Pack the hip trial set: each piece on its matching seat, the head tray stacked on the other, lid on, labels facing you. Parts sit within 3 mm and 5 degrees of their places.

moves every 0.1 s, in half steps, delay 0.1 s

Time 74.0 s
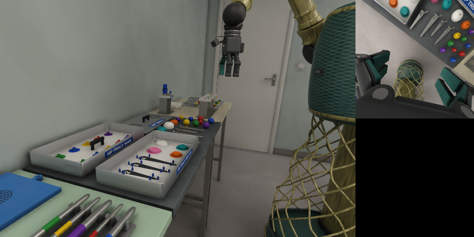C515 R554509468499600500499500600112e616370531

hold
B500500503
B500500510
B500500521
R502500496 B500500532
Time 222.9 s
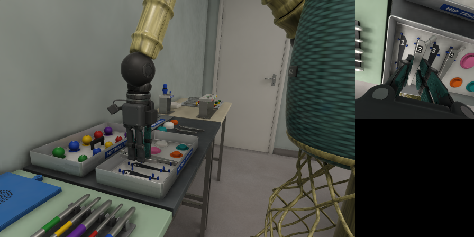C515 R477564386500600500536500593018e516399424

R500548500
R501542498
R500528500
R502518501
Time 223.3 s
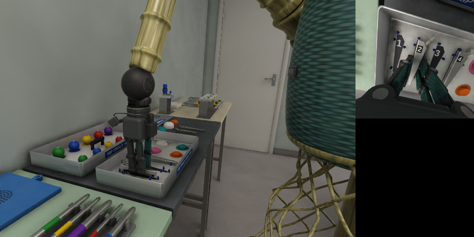C515 R477572386500600500536500593018e513405421

R500512500
hold
hold
hold
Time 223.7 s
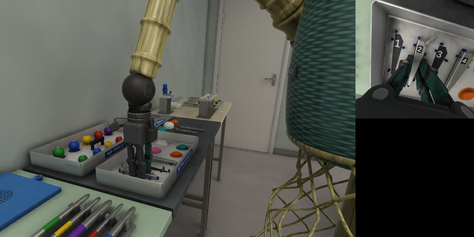C515 R477575386500600500536500593018e512407420

R500502500500498500500
hold
hold
R500502500500500500510
R500502500500500500504
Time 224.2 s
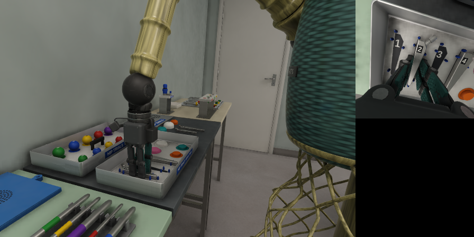C515 R477575386500600500535500594019e512407419

R500502500
hold
hold
hold
R500486500
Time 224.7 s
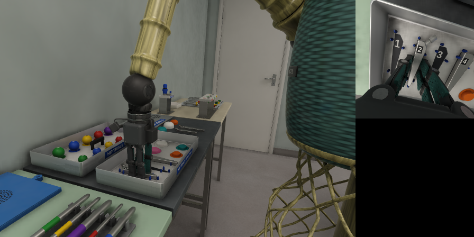C515 R477575386500600500535500594023e512407419

R500468500e509478518
R502442501e519460529
R505424509500500500507
R514428540
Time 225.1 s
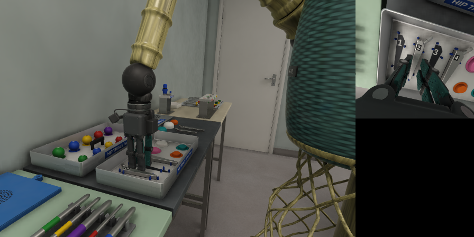C515 R477564387500600500535500594028e516399424

R528444571
R536468595
R540486604e521470570
R541496607
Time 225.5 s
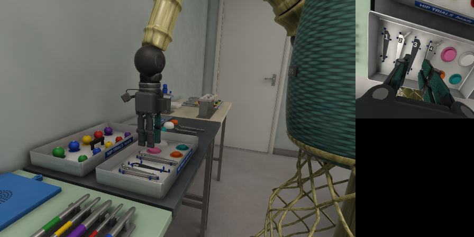C515 R484556405499600500535500594030e523389438

R540498606
R540500606
R540500606
R540500606
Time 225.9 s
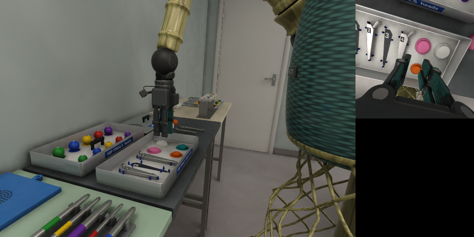C515 R493556428500600500535501594030e527385451

R540500604e519488567
R540500604
R540500606
R540498606
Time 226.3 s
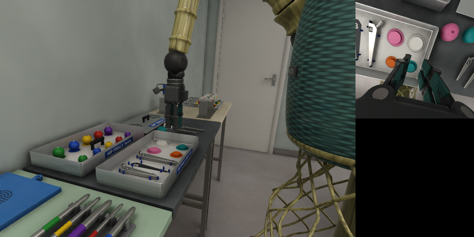C515 R502556451500600500535501594030e531382466

R540498604
R540500604
R539502603e535500579
R537506598e531506577
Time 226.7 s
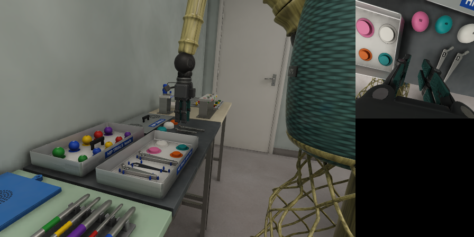C515 R510556474500600500535500594030e539382484

R532512589e523510562
R523520567e507516537
R515524543e492518516
R507520521e482516500
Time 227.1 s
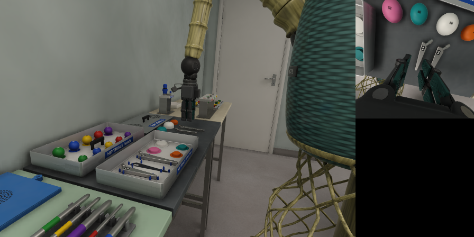C515 R516559488500600500535501594030e542384494

R503514508e482510491
R502508501e487506489
Re495502493
hold
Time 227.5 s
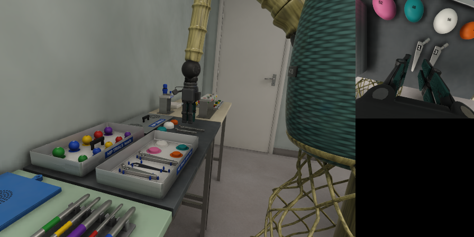C515 R517562490500600500535500594030e539386494

hold
hold
R499510502
R499524506
R499540506
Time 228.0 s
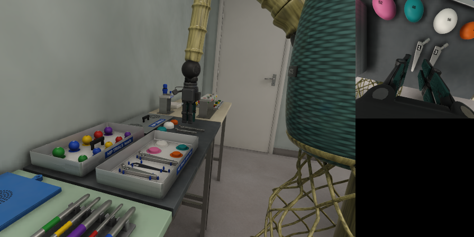C515 R517563490500600500535500594030e538387493

R499550502
R498546499
R499534497
R501520498
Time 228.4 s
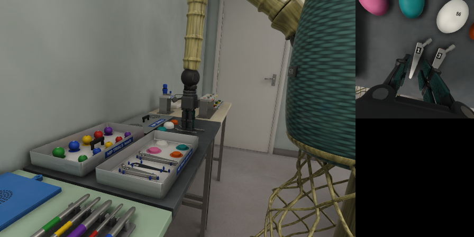C515 R516573491500600500535500594030e527396488

R502512501
hold
hold
R501500498500500500481
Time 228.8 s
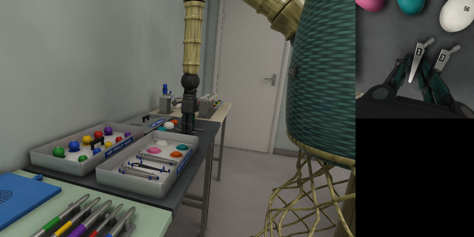C515 R516576491500600500535500594030e525398487

R501500498
hold
hold
hold
hold
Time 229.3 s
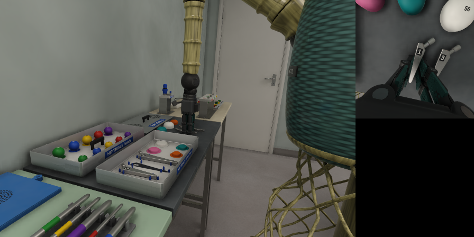C515 R517576491500600500535500594017e525398487

R500486500
R500470500
R501444498
R498426490
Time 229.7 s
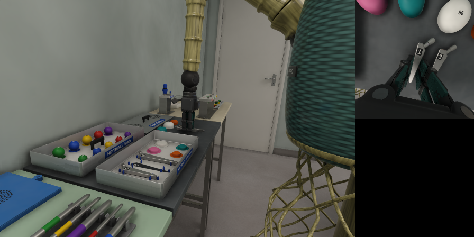C515 R516572491500600500535500594017e528395488

R486424464
R474436434
R466460410
R462482399
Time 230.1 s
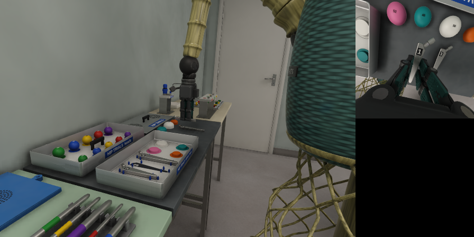C515 R513557482500600501535500594017e540383490

R460494398
R462498399
R462500399e472508439
R461500397
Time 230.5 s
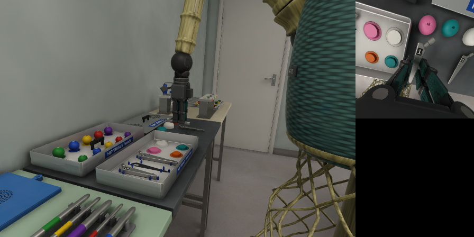C515 R505556460500600501535499594017e534382473

R458500395
R460500396
R461498397
R461498397e480514446
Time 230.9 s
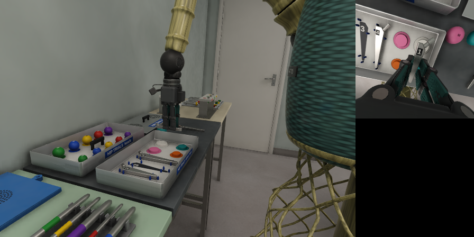C515 R496556437500600501535499594017e529383458

R460500398
R460500398
R461500397
R461498397
